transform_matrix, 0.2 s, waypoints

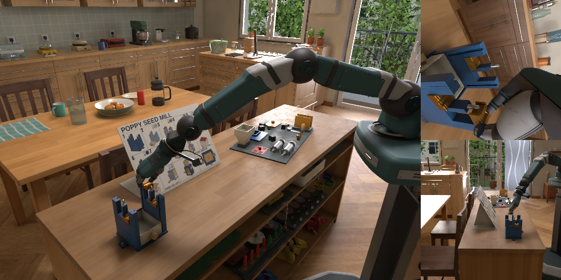R 820 168 961, 38 -37 -85, 65 76 -4, 9, tips 15 30 124, 15 63 126, 6 45 62. Base. Camera 509 928 1474, 12 -90 -42, -99 -14 1
matrix: -0.662 0.647 0.379 0.820 0.535 0.762 -0.366 0.168 -0.525 -0.039 -0.850 0.961; gripper: 0.009; thumb: 0.015 0.030 0.124; index: 0.015 0.063 0.126; middle: 0.006 0.045 0.062
base: 0.000 0.000 0.000

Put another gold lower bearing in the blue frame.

matrix: -0.683 0.638 0.356 0.820 0.520 0.766 -0.378 0.169 -0.514 -0.073 -0.855 0.961; gripper: 0.000; thumb: 0.016 0.039 0.122; index: 0.017 0.053 0.122
